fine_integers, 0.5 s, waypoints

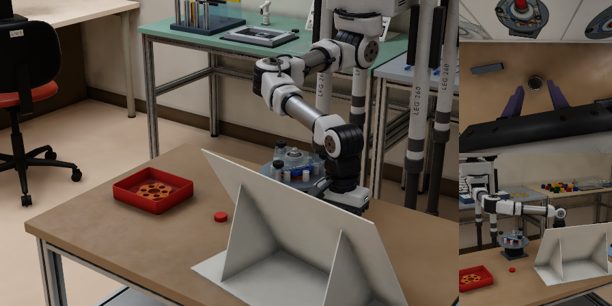R 802 234 822, 0 0 -100, 1 -100 0, 47. Base. Camera 2000 778 1591, -75 -52 -40, -56 83 -1
80203,23396,82200,31388,181,-58,4696,0,0,0

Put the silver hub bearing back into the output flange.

80136,23412,80259,31483,150,122,4696,-8,-9,0
